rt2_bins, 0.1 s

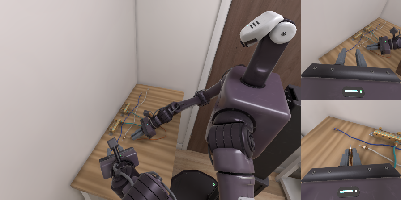R 470 153 64, 57 59 -57, 71 -70 -1, 10. L 416 351 237, 71 -50 -50, -57 -82 0, 28. Base. Camera 153 578 730, 37 -70 -61, -87 -49 3

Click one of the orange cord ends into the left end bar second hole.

0 137 120 128 128 128 114 255 128 128 128 128 128 128 191 128 128 128
